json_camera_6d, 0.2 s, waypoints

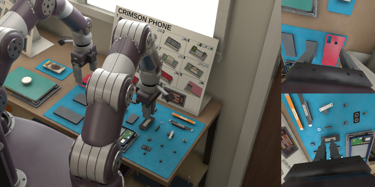R 28 69 1434, -2 74 67, -53 56 -63, 17. L -210 -74 1563, -1 74 67, 54 -56 62, 78. Base. Camera 1066, 1 -74 -67
{"right": {"position": [0.028, 0.069, 1.434], "rotation": [0.846, 0.369, -0.385, -0.533, 0.563, -0.631], "gripper": 0.017}, "left": {"position": [-0.210, -0.074, 1.563], "rotation": [-0.841, -0.368, 0.397, 0.541, -0.563, 0.624], "gripper": 0.078}, "base": [0.000, 0.000, 0.000]}

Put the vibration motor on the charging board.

{"right": {"position": [0.060, 0.070, 1.440], "rotation": [0.846, 0.364, -0.390, -0.533, 0.568, -0.627], "gripper": 0.017}, "left": {"position": [-0.210, -0.074, 1.563], "rotation": [-0.841, -0.369, 0.396, 0.541, -0.562, 0.625], "gripper": 0.078}, "base": [0.000, 0.000, 0.000]}
